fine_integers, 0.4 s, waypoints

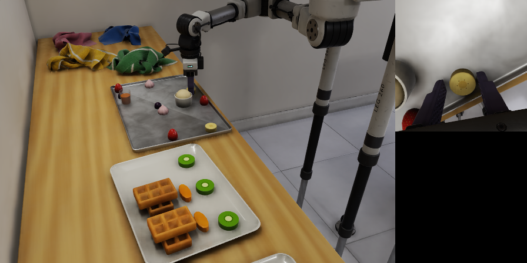R 617 -194 22, 0 0 -100, -18 -98 0, 44. Base. Camera 799 929 583, -15 -82 -55, -98 19 -2
61709,-19420,2207,31259,-2777,26,4400,0,0,0

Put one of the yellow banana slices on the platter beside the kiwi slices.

61714,-19417,2204,31257,-2775,0,3300,-13,-3,0
